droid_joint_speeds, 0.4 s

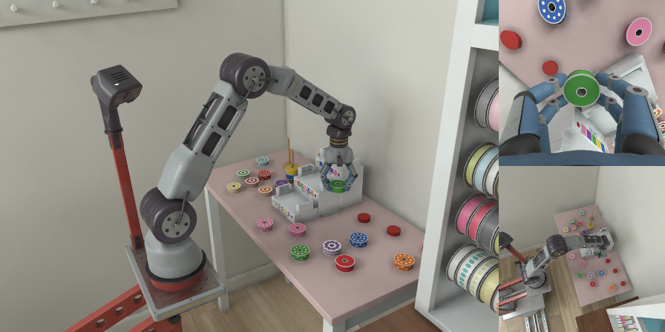R joints -3 33 92 0 54 -144, 893 33 143, 1 0 -100, -84 55 0, 39, tips 19 -28 146, 18 27 146, -18 28 146, -18 -28 146. Torso joints 366. Base. Camera 84 -997 856, 38 81 -44, 89 -45 -6

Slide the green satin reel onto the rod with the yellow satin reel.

[-0.33, -0.01, -0.28, -0.01, 0.30, 0.49, 0.81, 0.000, 0.000, 0.000, 0.000, 0.000, 0.000, 0.000, 0.000, 0.000, 0.000, 0.000, 0.000, 0.000, 0.000, 0.000, 0.000]
